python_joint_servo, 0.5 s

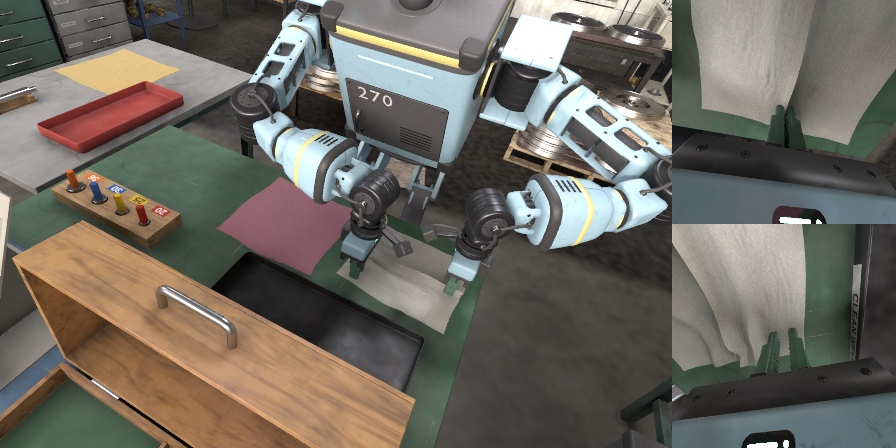R joints 102 -4 -90 79 72 -88 -7, 450 99 14, -1 -1 -100, 100 -1 -1, 14. L joints 98 66 -90 127 70 -79 -26, 384 288 14, 1 -1 -100, -100 -1 -1, 2. Torso joints 359. Base. Camera 971 252 634, -68 -28 -68, -47 87 11
right.servo_j([1.784, -0.066, -1.579, 1.373, 1.262, -1.532, -0.115])
right.gripper.move(0.014)
left.servo_j([1.715, 1.158, -1.575, 2.224, 1.223, -1.370, -0.462])
left.gripper.move(0.002)
torso.move(0.359)
base.move(0.000, 0.000, 0.000)

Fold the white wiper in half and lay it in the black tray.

right.servo_j([1.789, -0.087, -1.568, 1.280, 1.269, -1.522, -0.188])
left.servo_j([1.712, 1.157, -1.577, 2.220, 1.221, -1.366, -0.464])
left.gripper.move(0.003)
